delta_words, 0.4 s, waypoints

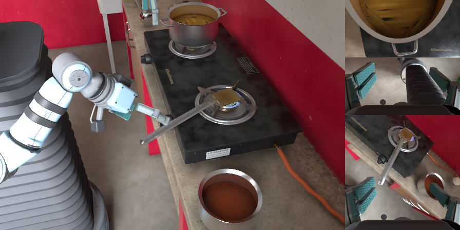R -65 523 576, 57 77 29, 73 -31 -60, 120. L -79 501 1083, 0 100 0, 23 0 -97, 120. Camera 739, -1 67 74, 100 1 0

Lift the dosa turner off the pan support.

R left 17 down 47 away 56 tipaway 14 cw 21 tipleft 11 L right 0
